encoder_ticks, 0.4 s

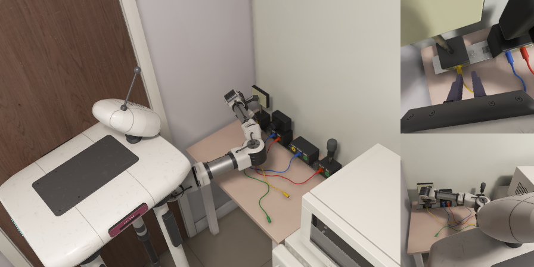R joints 31 94 -89 94 68 -85 77, 856 124 75, 44 -12 -89, -23 -97 2, 21. Torso joints 502. Base. Camera -215 -918 1378, 43 61 -67, 73 -67 -14
2401,3120,1031,3121,2819,1078,2926,21,502,0,0,2048

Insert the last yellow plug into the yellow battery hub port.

2506,3123,1033,3233,2818,997,3105,32,504,0,0,2048
